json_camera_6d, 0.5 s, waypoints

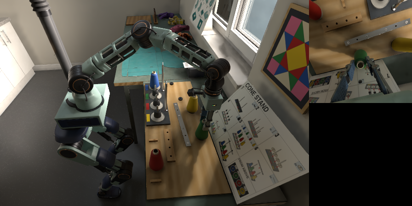R 232 90 800, 3 74 67, -6 -67 74, 40. Base. Camera 727, -3 -74 -67
{"arm": {"position": [0.232, 0.090, 0.800], "rotation": [-0.998, 0.059, -0.027, -0.059, -0.666, 0.743], "gripper": 0.040}, "base": [0.000, 0.000, 0.000]}

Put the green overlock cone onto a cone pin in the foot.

{"arm": {"position": [0.218, 0.038, 0.792], "rotation": [-0.998, 0.058, -0.027, -0.059, -0.668, 0.742], "gripper": 0.031}, "base": [0.000, 0.000, 0.000]}
